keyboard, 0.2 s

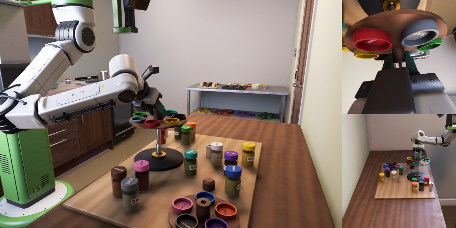R -48 189 795, 39 68 62, -85 0 53, 33. Base. Camera 386, 0 24 97, 100 1 0

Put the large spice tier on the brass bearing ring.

> d1 f33 x10
